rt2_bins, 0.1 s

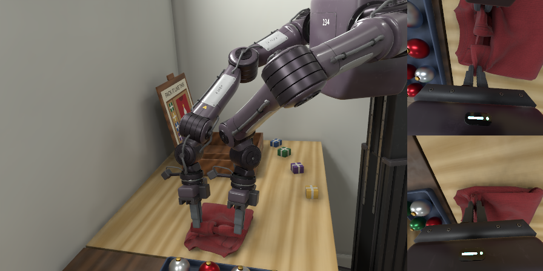R 535 113 46, -2 22 -98, -44 -88 -19, 7. L 424 169 50, 15 16 -98, -43 -88 -21, 7. Base. Camera 546 934 604, -6 -94 -33, -99 9 -8

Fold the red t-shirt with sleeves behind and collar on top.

0 128 128 128 128 128 128 241 128 129 128 128 128 128 240 128 128 128
